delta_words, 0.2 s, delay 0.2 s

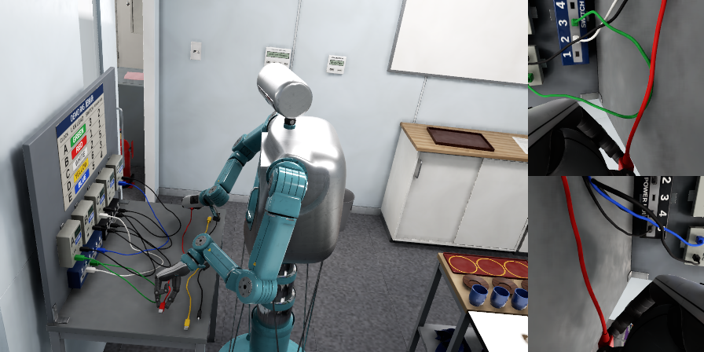R -194 1082 1723, -5 67 74, -100 0 -6, 3, tips 15 34 124, 16 59 126, 7 45 62. L -208 1089 1146, -6 67 -74, 100 -1 -8, 3, tips 15 -34 125, 16 -59 126, 7 -45 62. Base. Camera 1138, 5 46 88, 99 -10 0

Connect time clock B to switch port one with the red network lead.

R left 35 up 49 near 34 tipaway 2 ccw 13 close 3t501508498i502490497m500500500 L left 62 up 40 away 12 cw 17 close 3t501492498i502510496m500500500
